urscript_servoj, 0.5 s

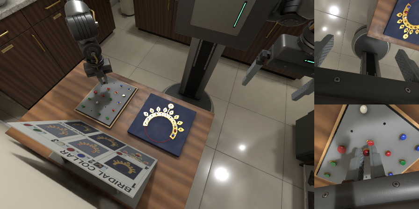R joints 106 57 -121 110 -71 2 99, 460 -420 79, 0 0 -100, -66 75 0, 12. L joints 142 18 -122 97 -72 46 163, 499 179 383, 0 0 -100, 0 -100 0, 110. Torso joints 688. Base. Camera 826 -6 679, -49 -17 -85, -37 93 3
servoj([1.8487, 0.9996, -2.1128, 1.9160, -1.2345, 0.0340, 1.7330]) # right
rq_move(228) # right
servoj([2.4715, 0.3152, -2.1237, 1.6986, -1.2579, 0.8109, 2.8397]) # left
rq_move(0) # left
set_torso([0.688])
set_base([0.000, 0.000, 0.0000])

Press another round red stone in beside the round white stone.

servoj([1.8107, 0.7142, -2.0187, 1.9826, -1.2344, 0.0547, 2.0580]) # right
rq_move(255) # right
servoj([2.4729, 0.3152, -2.1245, 1.6968, -1.2587, 0.8127, 2.8373]) # left
set_torso([0.687])
